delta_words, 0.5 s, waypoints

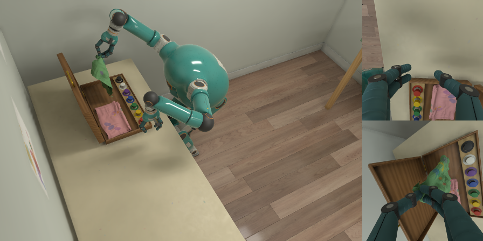R -348 1223 1423, -45 87 -18, 86 48 15, 0, tips 0 -9 145, 12 3 147, -12 6 146. L -53 1397 1056, 1 100 0, -89 1 -46, 45, tips 0 32 145, 12 -31 146, -12 -31 147. Base. Camera 1554, 6 78 62, 100 -8 0

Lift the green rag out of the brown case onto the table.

R right 1 up 44 near 4 tipaway 3 ccw 14 tipleft 7t500504498i500496498m500498499 L right 0 tipaway 0 open 1t500500500i500499500m500500500 B500500500
